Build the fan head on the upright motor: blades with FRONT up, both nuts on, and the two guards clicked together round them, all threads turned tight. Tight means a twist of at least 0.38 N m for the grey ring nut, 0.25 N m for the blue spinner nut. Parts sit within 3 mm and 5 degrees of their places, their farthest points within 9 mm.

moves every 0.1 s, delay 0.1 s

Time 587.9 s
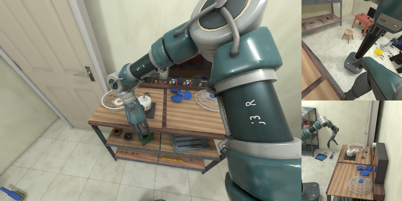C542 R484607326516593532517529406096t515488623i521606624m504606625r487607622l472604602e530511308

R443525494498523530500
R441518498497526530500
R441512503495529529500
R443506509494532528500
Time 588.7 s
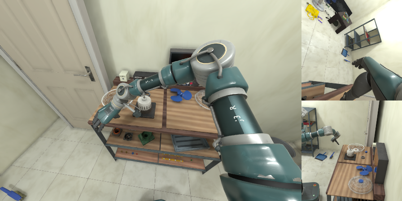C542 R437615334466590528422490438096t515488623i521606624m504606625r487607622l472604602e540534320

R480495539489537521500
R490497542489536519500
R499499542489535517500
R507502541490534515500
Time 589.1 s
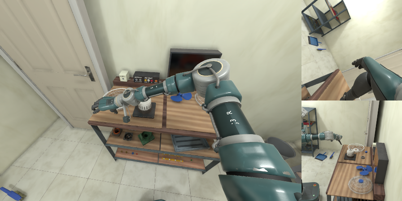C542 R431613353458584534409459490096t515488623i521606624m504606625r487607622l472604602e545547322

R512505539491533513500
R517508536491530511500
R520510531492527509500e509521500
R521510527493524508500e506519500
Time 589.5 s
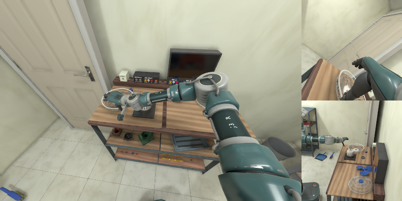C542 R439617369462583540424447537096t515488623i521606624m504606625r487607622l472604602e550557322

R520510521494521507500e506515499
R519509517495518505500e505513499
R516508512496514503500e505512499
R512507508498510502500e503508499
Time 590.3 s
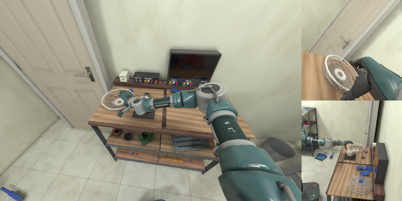C542 R449623380468584544446445564096t515488623i521606624m504606625r487607622l472604602e553564322

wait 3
R498499498
R498499497
hold
hold
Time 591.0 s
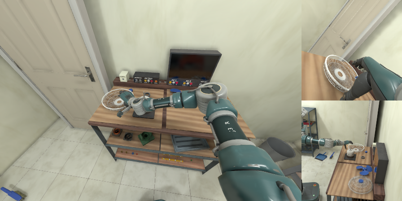C542 R449623379468584544446445564096t515488623i521606624m504606625r487607622l472604602e553564322

R499501499
R498505499t500506501i500494501m500494500r500494500l500496502
R496511499t500511501i500489501m500488500r500488500l500491504
R495517499t500511501i500488501m500488500r500488500
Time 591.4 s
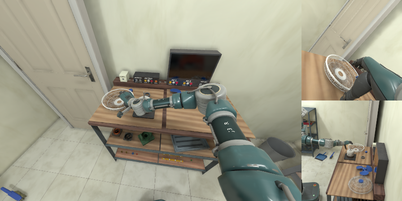C542 R448625379468584544446445564091t515494624i521599625m504600625r488600622l472600604e552566322

R495521500t500512500i500488500m500488500r500488500l500496502
R495523500t500512500i500489500m500488500r500488500l501494503
R495522501t500512500i500489500m500488500r500488500l501490503e491516499
R495521501t500513500i500489500m500488500r500488500l500485502
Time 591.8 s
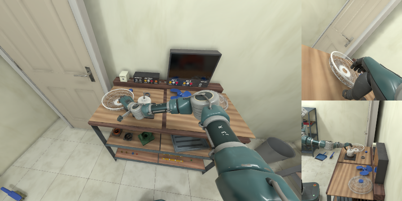C542 R446635380468584544446445564061t515509624i521584626m504585625r488585622l473591608e549574321

R495520502t500511500i500489500m500489500r500490500l500486501
R496517502t500509499i500496499m500498499r500495500l500493500
R497512501t500498500i500498500m500499500l500499500
R499506500t500501500i500499500m500498500r500498500l500498500
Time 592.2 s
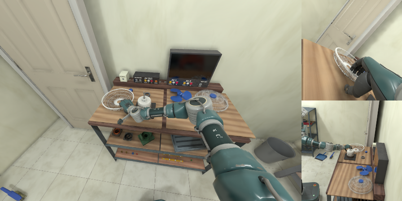C542 R445642381468584544446445564042t515520624i521576625m504577625r488576622l473578609e546580321

Rt501509499i500493500m500495500
Rt502523494i500485497m500492498
Rt502527492i500484496m500491498
R499499499500500500500t499491502i500505501m500502501
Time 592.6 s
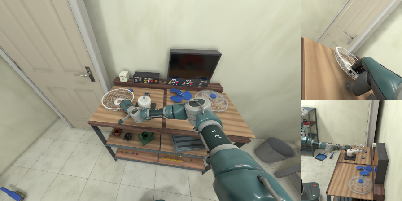C542 R445643381468584544446445564011t517540619i521562623m504569624r488574622l473577609e546581320

Ri500512503
hold
Ri500504500
Rt500500501i500497500m500498500r500499500
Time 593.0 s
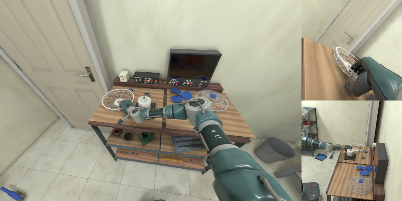C542 R445642381468584544446445564035t515524624i521574626m504574626r488574622l473577609e546581321

Rt500504501i500493500m500495500r500495500l500496500
R500501499500499500500t500504500i500494500m500495500r500495500
R499500499t500505500i500493500m500495500r500495500l500495500
Rt500505500i500493500m500494500r500495500l500495500
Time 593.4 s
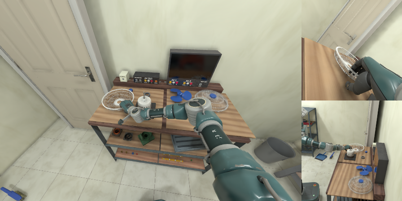C542 R445643381467584544445446564025t515528624i521567626m504569626r488569622l472572609e546581320

Ri500494500m500494500r500495500l500495500
Rt500504500i500493500m500494500r500495500l500495500
Rt500505500i500493500m500494500r500495500l500495500
Rt500505500i500498500m500494500r500495500l500495500
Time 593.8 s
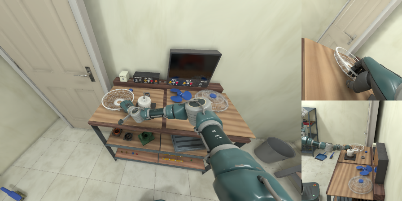C542 R445643381467584544445445564012t515534625i521559626m504561626r488563622l472566609e546581320

Rt500505500i500500499m500494500r500495500l500495500
Rt500505499m500494499r500495500l500495500
Rt500505500m500494500r500495500l500494500
Rt500505500m500499500r500494500l500494500
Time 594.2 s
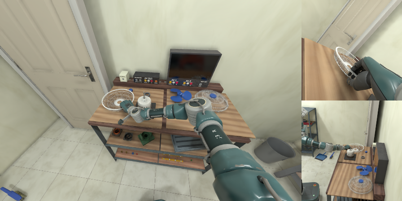C542 R445643381467584544445445564003t515539624i521559625m504554626r488557622l472560609e546581320

Rt500502499i500499499m500499499r500495500l500494500
Rt502519492i499490497m500495497l501498499
Rt504532482i499482493m501490494l501498499
Rt505537477i499479491m501488494l501497499
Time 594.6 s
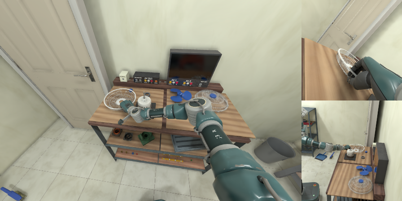C542 R445643381467584544445445564000t517544623i521557625m504554625r488552622l473556609e546581321

Rt503534479m501487493l500498500
Ri500479490m501485492r500498500l500498499
R500496499t500530482i503479490l500498499
R500489499500500500500
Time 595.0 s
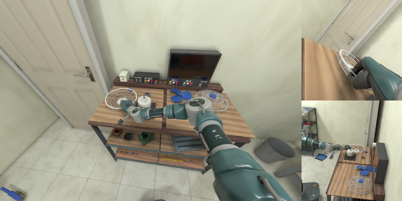C542 R445642381467584544445445563000t520546622i519556624m507555625r488551622l473554608e547580321

R499478499501500500500t498530481l500499500e502484503
R498469498502500501500e503478504
R499469498502500501500
R499477498502500500500t496530481m497485491l501498500
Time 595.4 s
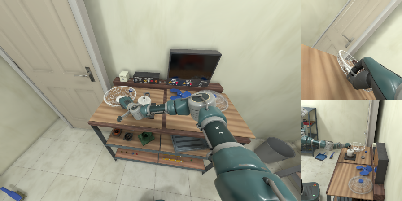C542 R445631381466583545446444562000t521546622i519555624m508554625r488550622l472554609e548572322

R499486499
R499495499
Rt495530482m499487493l501498499
hold
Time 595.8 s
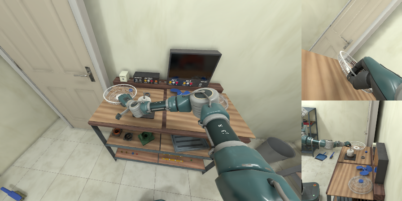C542 R445628381467582546446443562000t520547622i519556624m505552624r488550622l473552609e549570322

hold
R499494498501501500500t494529482i501478489m501489495
R499488496501502500500
R499476492502504500500
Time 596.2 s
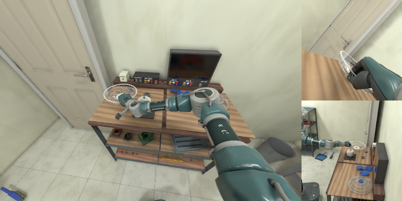C542 R445626380467582547447443563000t520546622i520556625m504551624r488550622l473552608e549569322

R500465489502507500500e498477502
R500457487503509500500t492530482i500479490e497470502
R500454485503510499500
R504455483502511499500
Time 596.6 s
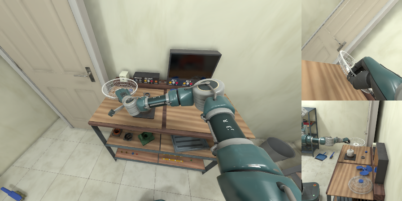C542 R446609376474580553455441567000t520546622i519556625m504551624r488550622l473552608e549558323

R510457481502512499500t491529482i500478489e499471498
R519465479502514499500
R526474477501514499500
R532485477501514500500i498480490l500499500
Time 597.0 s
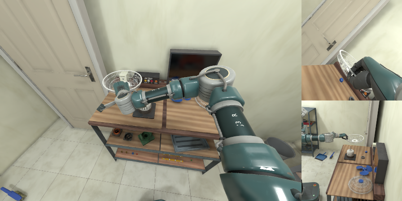C542 R455593367486580559468440573000t520546622i522556625m504551624r488550622l473553609e551547322

R535493478501513500500e515495497
R536498480500512500500e514494496
R535501481500511499500t490531481i497482491m501490494l501497499
R528503484500509499500
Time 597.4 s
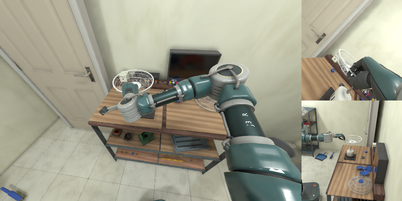C542 R471592359497580561481440578000t520545623i525556625m504551624r488550622l473554609e557545320

R519502489501506500500i495483492
R509501494501504500500t491534479i491487494m500491495r501497498l502495498
hold
Rt493533480i495482492r501497498l503496498
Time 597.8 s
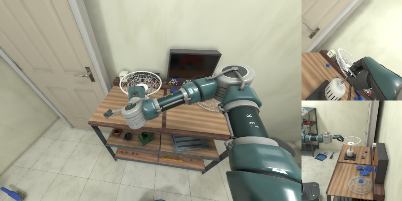C542 R476592356501579561486440579000t516544623i522557625m506551624r488549621l473553609e559546320

R499500499t494532481i498478490r500496498l502498499
hold
hold
R502504498498500499500i499478489r501498499l501498499
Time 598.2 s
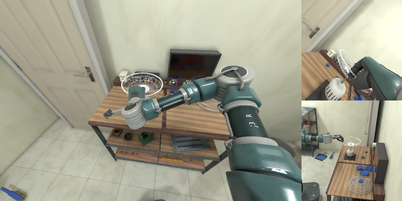C542 R476592356501579561486440579000t515544623i520556625m506552624r487549621l474554609e559546320

R505509498497500499500
R505518498497500499500e504507500
R503526498498500499500t496532481i499479490r500497498l500498499e501511502
R500530498e498516503
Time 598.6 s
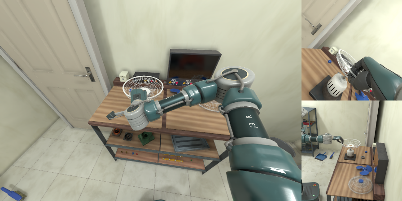C542 R478600356502582557485444581000t515544623i520556625m506552624r488549621l474555609e560550320

R499530498e497516503
R499524498t498532481i501477488
R499517499
R500514499
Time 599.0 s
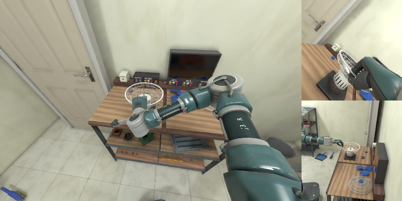C542 R478611355502582557485444581000t514544623i520556625m506552624r487549621l473555609e558556321

R500512498i499479489r501497499l500498500
R499511498
R499509499i498480490l499497499
R498505499t498533481i497482491l499496499
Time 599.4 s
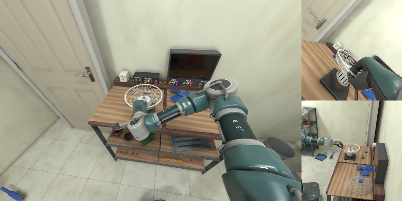C542 R479616355502582557486444582000t515543623i524556625m506552624r488550621l473555609e558560321

hold
hold
hold
R499499499500499499500t498518492i497491496m499494497r500499499l500499500
Rt500501500i500499500m500499500r500501500l500501500
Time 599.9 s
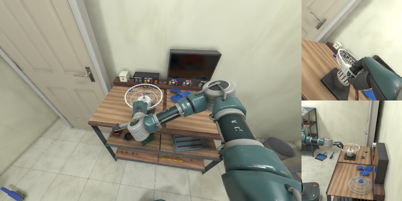C542 R478617356502582557485444582000t515543623i524556625m506552624r488549621l473554609e557560321

R500499499500499500500t500499500i501501500m500501500
Rt500498500i501501500m501502500r500502500l500502500
R500500499500499500500t499498500i500501500m501503500r500502500l500503500
R499500499t499498500i500502500m501503500r500503500l500503500
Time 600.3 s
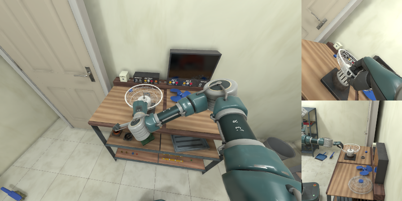C542 R479616356502582557484444581002t516540624i525559625m507554625r488551621l473556609e558560321

Rt499489500i500509499m500510500r500508500l500508500
R499499498500499500500t499483500i498516499m499514500r500514500l499512500
Rt500484501i498515500m498515501r500518501l500511500
Ri497507501m498510501l500510500
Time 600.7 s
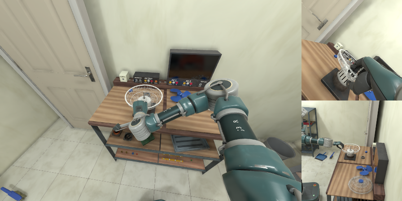C542 R479616355501582557483444581030t515525624i523573625m506567625r488565621l472568609e559559321

Ri498500500m498505500r500508500l500508500
R499500499500499500500i499497500
Rm499501500l500502500
R500498499
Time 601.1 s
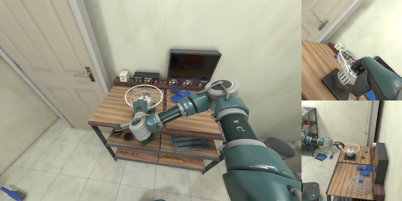C542 R479616355500582557483444581037t515521625i521573625m504572625r488573621l473575609e559559321

R499494498e501493500
R499487497e500491499
R499476495e503486498
R500466493e507480497
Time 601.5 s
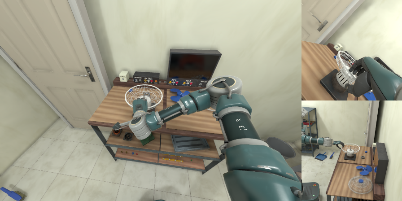C542 R479610355500582557483444581037t515521625i521572625m504573625r488573621l473575609e560554320

R500460492e507477496
R500464492e508479496
R500473495e504484496
R500483497
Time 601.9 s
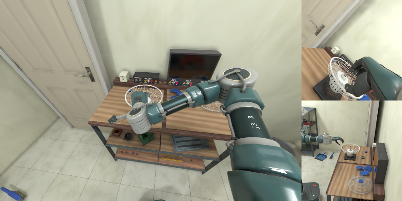C542 R479596352500582557483444581037t515521625i521572625m504573625r488573621l473575609e562546319

R499492498
hold
hold
hold
Rt500499500i500502501
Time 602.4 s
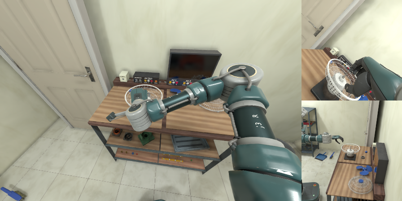C542 R479594352500582557483444581037t515521625i521573625m504573625r488573621l473575609e562545318

Rt500492501i500510502m500505501r500495498l500499500
Rt500480501i501520502m501516502r500481487l502485496
Rt500472499i502528499m502527501r502470468l506468481
Rt500475497i502520498m502527499r502474454l506467463
Ri501513497r502487463l502481460
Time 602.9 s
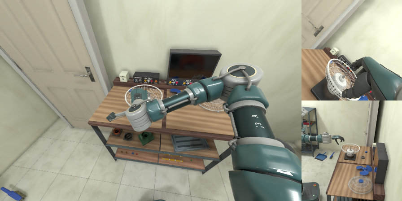C542 R479594352500582557483444581090t515495625i523601626m506598627r489542589l478543590e562545318

Rr501497481l500496472
Rm500503499l501500490
Rr500501495l501500495
Rr500501496l501500497 B501500501
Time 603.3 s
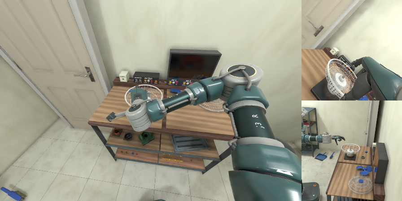C542 R479594352500582557483444581096t515488623i523604625m506606625r490540569l479538563e562545318

B507502503
B516506508
B527509514
B535512519
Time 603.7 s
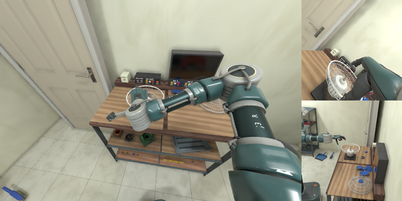C542 R479594353500582557483444581096t515488623i523604625m506607625r490540566l479539560e561545320

B542515522
B546517523
B548517524
B547517524
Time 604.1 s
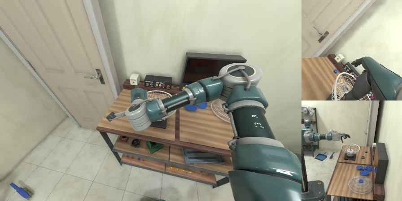C542 R479594352500582557482444581096t515488623i523604625m506607625r490540566l479539560e562545318

B544516523
B539514521
B532511517
B524508513
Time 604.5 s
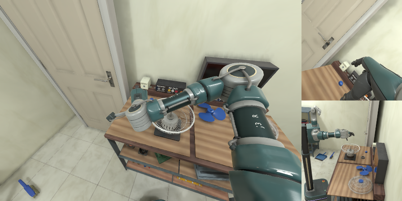C542 R479594351501582557483444581096t515488623i523604625m506607625r490540566l479539560e563545318

B515505508
hold
hold
B500500500
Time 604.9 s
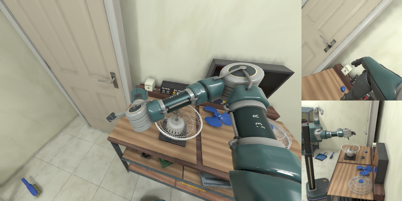C542 R480594351500582557483444581096t515488623i523604625m506607625r490540566l479539560e563545318

hold
hold
hold
hold
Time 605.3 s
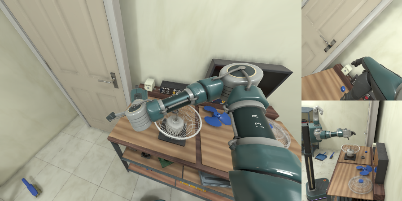C542 R479594352500582557482444581096t515488623i523604625m506607625r490540566l479539560e562545318

hold
hold
hold
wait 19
R505499502499499500500t500510501i500495500m500495500
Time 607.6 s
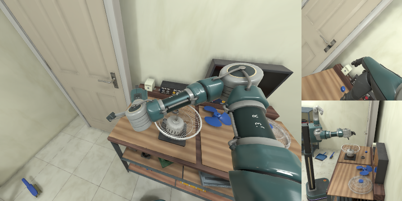C542 R479594352500582557483444581096t515488623i523604625m506607625r490540566l479539560e562545318

R512499505498497500500t500516501i500489500m500489500
R525500510496493500500t500516501i500489500m500487500
R536501516494490499500t500507500m500488500e556498472
R544502520492489499500t500504500m500495500e561497463
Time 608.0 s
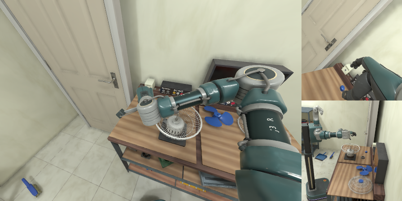C542 R489595357496586551475449582073t515504624i523592625m506593625r490540566l479539560e579545311

R546502521491488499500i501495500m500495500e556501459
R547502522491488499500t500505500i500498500m500499500l500500499e548503459
R547502523492488498500t500510500i500496500m500496500r500500498l500500498e539500462
R546503522492487498500t500501500i500499500m500499500r499500500l500500499e527495468
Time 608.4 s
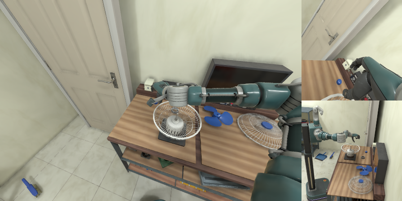C542 R510596367490592538459461583064t515510624i524589625m506589625r490540566l479539559e599545294

R545503521492487498500t500497500m500498500e518492475
R541502520493489498500i500499500r500500501l500500501
R537502518494490497500e506495490
R533506516494490497500e504508497
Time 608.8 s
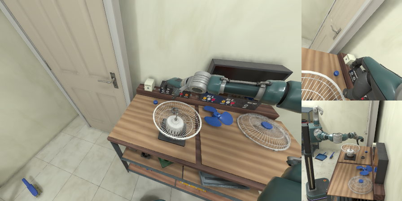C542 R528598376488596526444472578065t515507624i524587625m506587625r490540566l478539560e604541286

R531514515494489496500e502520504
R529523513493487495500e498523510
R521534510492486495500e493520514
R511544506492485494500
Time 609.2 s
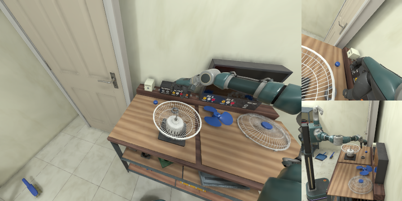C542 R541608382490599513429484569065t515507624i524587625m506587625r490540566l478539560e603550290

R503549503493486494500
R499551500494487494500
R499548499496489494500e483520520
R499542499497492495500e484516517
